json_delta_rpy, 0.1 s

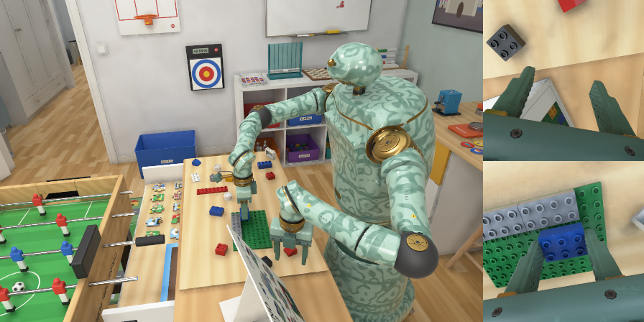R 524 67 62, 0 0 -100, -4 -100 0, 47. L 420 317 75, 0 0 -100, -92 39 0, 64. Base. Camera 603 981 780, -7 -87 -49, -99 11 -4

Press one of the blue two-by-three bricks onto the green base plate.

{"right": {"position": {"x": -0.6, "y": -0.7, "z": -4.9}, "grip": 0.33}}
